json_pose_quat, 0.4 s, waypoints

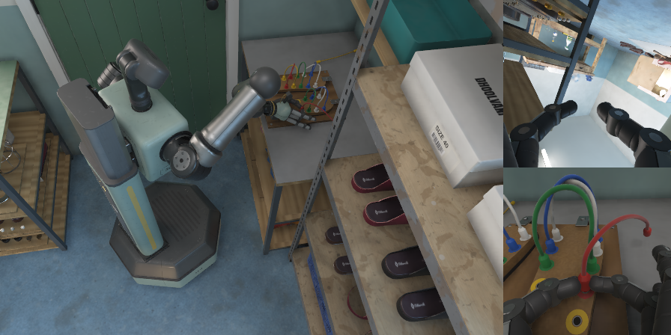R 643 -208 828, 88 -33 -35, -35 -94 1, 7, tips 0 -15 130, 23 78 145, 0 10 132, -23 83 144. L -82 306 407, -99 -9 -7, 11 -95 -30, 21, tips 0 20 145, 23 -101 130, 0 -19 147, -23 -102 129. Base. Camera -276 -877 2089, 38 39 -84, 76 -65 4
{"right": {"position": [0.643, -0.208, 0.828], "rotation": [0.105, 0.809, -0.145, 0.560], "gripper": 0.007, "thumb": [0.000, -0.015, 0.130], "index": [0.023, 0.078, 0.145], "middle": [0.000, 0.010, 0.132], "ring": [-0.023, 0.083, 0.144]}, "left": {"position": [-0.082, 0.306, 0.407], "rotation": [0.072, -0.716, -0.143, 0.680], "gripper": 0.021, "thumb": [0.000, 0.020, 0.145], "index": [0.023, -0.101, 0.130], "middle": [0.000, -0.019, 0.147], "ring": [-0.023, -0.102, 0.129]}, "base": [0.000, 0.000, 0.000]}

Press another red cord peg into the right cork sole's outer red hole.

{"right": {"position": [0.644, -0.208, 0.828], "gripper": 0.019, "thumb": [0.000, -0.022, 0.129], "index": [0.023, 0.089, 0.139], "middle": [0.000, 0.019, 0.131], "ring": [-0.023, 0.093, 0.138]}, "left": {"index": [0.023, -0.103, 0.129], "middle": [0.000, -0.018, 0.147]}}
